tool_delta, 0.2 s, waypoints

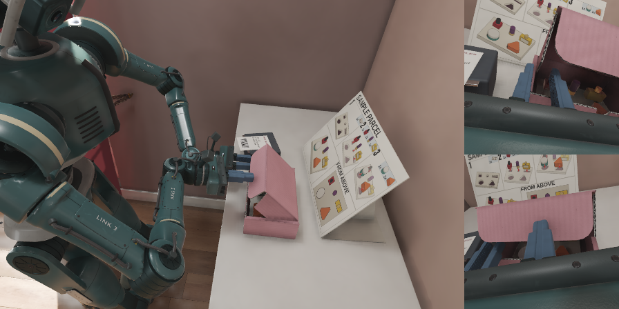R 79 615 630, 98 16 11, 11 0 -99, 0. L 110 672 756, 100 -2 -7, -7 -5 -100, 25. Base. Camera 764, 3 65 76, 100 -5 0

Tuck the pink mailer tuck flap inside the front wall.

R500500500500500500501 L506481470501497502500 B500500500
